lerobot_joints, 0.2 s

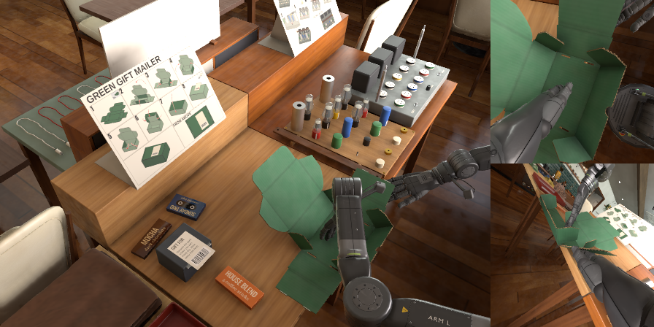R joints 49 78 -69 119 72 -20 -8, 430 -249 791, 23 15 -96, 65 71 27, 29, tips 56 104 74, 26 142 100, 5 154 102, -17 145 97, -40 123 86. L joints 83 17 -79 76 83 -95 26, 472 48 845, -58 28 -76, -62 45 64, 29, tips 55 -104 74, 27 -143 97, 4 -153 101, -17 -142 101, -39 -123 85. Torso joints 230. Base. Camera 307 774 1858, 43 -56 -70, -79 -61 0
{"right_j1.pos": 49.4, "right_j2.pos": 77.9, "right_j3.pos": -69.5, "right_j4.pos": 118.7, "right_j5.pos": 72.2, "right_j6.pos": -20.4, "right_j7.pos": -8.1, "right_grip.pos": 30, "right_thumb_x.pos": 55.8, "right_thumb_y.pos": 103.5, "right_thumb_z.pos": 74.4, "right_index_x.pos": 25.6, "right_index_y.pos": 141.7, "right_index_z.pos": 99.6, "right_middle_x.pos": 4.5, "right_middle_y.pos": 153.8, "right_middle_z.pos": 101.9, "right_ring_x.pos": -17.1, "right_ring_y.pos": 144.9, "right_ring_z.pos": 97.2, "right_little_x.pos": -39.5, "right_little_y.pos": 122.8, "right_little_z.pos": 85.7, "left_j1.pos": 83.3, "left_j2.pos": 16.8, "left_j3.pos": -78.9, "left_j4.pos": 75.8, "left_j5.pos": 82.8, "left_j6.pos": -94.7, "left_j7.pos": 25.7, "left_grip.pos": 31, "left_thumb_x.pos": 55.5, "left_thumb_y.pos": -103.8, "left_thumb_z.pos": 74.2, "left_index_x.pos": 26.9, "left_index_y.pos": -143.1, "left_index_z.pos": 97.2, "left_middle_x.pos": 4.3, "left_middle_y.pos": -153.4, "left_middle_z.pos": 101.3, "left_ring_x.pos": -17.3, "left_ring_y.pos": -141.9, "left_ring_z.pos": 101.4, "left_little_x.pos": -39.4, "left_little_y.pos": -122.6, "left_little_z.pos": 85.3, "t1.pos": 230.3, "forward.pos": 0.0, "left.pos": 0.0, "turn_left.pos": 0.0}

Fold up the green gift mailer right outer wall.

{"right_j1.pos": 58.0, "right_j2.pos": 73.7, "right_j3.pos": -68.6, "right_j4.pos": 113.7, "right_j5.pos": 92.6, "right_j6.pos": -34.6, "right_j7.pos": -25.4, "right_grip.pos": 32, "right_thumb_x.pos": 55.7, "right_thumb_y.pos": 103.5, "right_thumb_z.pos": 74.4, "right_index_x.pos": 26.7, "right_index_y.pos": 145.6, "right_index_z.pos": 94.6, "right_middle_x.pos": 4.7, "right_middle_y.pos": 153.1, "right_middle_z.pos": 101.4, "right_ring_x.pos": -17.9, "right_ring_y.pos": 144.8, "right_ring_z.pos": 97.1, "right_little_x.pos": -39.0, "right_little_y.pos": 122.0, "right_little_z.pos": 85.7, "left_j1.pos": 82.8, "left_j2.pos": 14.8, "left_j3.pos": -80.1, "left_j4.pos": 71.3, "left_j5.pos": 84.5, "left_j6.pos": -97.4, "left_j7.pos": 23.9, "left_grip.pos": 15, "left_thumb_x.pos": 55.6, "left_thumb_y.pos": -103.7, "left_thumb_z.pos": 74.2, "left_index_x.pos": 26.9, "left_index_y.pos": -143.9, "left_index_z.pos": 96.3, "left_middle_x.pos": 2.3, "left_middle_y.pos": -143.3, "left_middle_z.pos": 111.5, "left_ring_x.pos": -18.0, "left_ring_y.pos": -145.0, "left_ring_z.pos": 97.3, "left_little_x.pos": -39.4, "left_little_y.pos": -122.6, "left_little_z.pos": 85.3, "t1.pos": 229.7, "forward.pos": -0.2, "left.pos": 0.1, "turn_left.pos": 0.0}
